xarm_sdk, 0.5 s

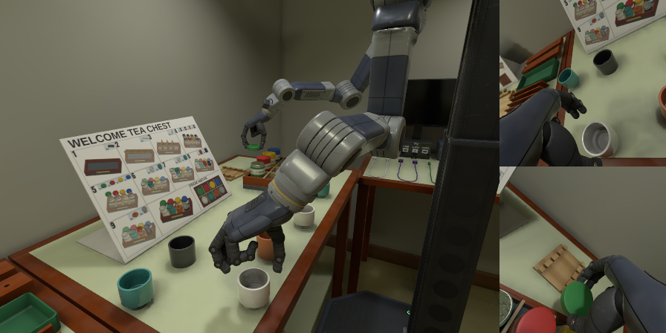R 551 -7 131, 0 -1 -100, 100 7 0, 46, tips 15 18 124, 24 79 126, 6 78 125, -10 42 56, -22 42 51. L 238 575 80, 0 -1 -100, -92 -39 1, 69, tips 15 -4 124, 24 -88 125, 6 -88 125, -10 -40 66, -21 -40 59. Base. Camera 47 896 368, 48 -82 -30, -87 -50 -3
right.set_servo_cartesian([551.2, -7.1, 130.5, 179.8, 0.3, 94.2])
right.set_gripper_position(406)
right.move_thumb(15.3, 17.7, 124.4)
right.move_index(24.1, 78.9, 125.6)
right.move_middle(5.9, 78.2, 125.0)
right.move_ring(-10.5, 42.2, 55.8)
right.move_little(-22.1, 41.9, 50.8)
left.set_servo_cartesian([237.8, 574.9, 80.4, 179.7, -0.2, -67.2])
left.set_gripper_position(610)
left.move_thumb(14.9, -4.5, 124.4)
left.move_index(23.7, -88.4, 125.2)
left.move_middle(6.2, -88.4, 125.2)
left.move_ring(-9.9, -40.0, 65.9)
left.move_little(-21.3, -39.6, 59.5)
base.move(0.0, 0.0, 0.0)

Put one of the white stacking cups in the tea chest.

right.set_servo_cartesian([494.3, 80.2, 126.9, 180.0, 0.1, 97.3])
right.set_gripper_position(273)
right.move_thumb(19.2, 58.3, 109.9)
right.move_index(21.7, 56.3, 120.6)
right.move_middle(6.0, 56.6, 118.1)
right.move_ring(-10.7, 42.4, 55.6)
right.move_little(-21.7, 41.9, 50.6)
left.set_servo_cartesian([237.6, 575.1, 80.3, 179.7, -0.2, -67.2])
left.set_gripper_position(611)
left.move_thumb(14.5, -4.8, 124.4)
left.move_index(24.2, -89.1, 125.5)
left.move_middle(6.6, -88.9, 125.0)
left.move_ring(-9.9, -40.1, 65.2)
left.move_little(-20.9, -39.6, 58.7)
base.move(0.0, -0.1, 0.0)
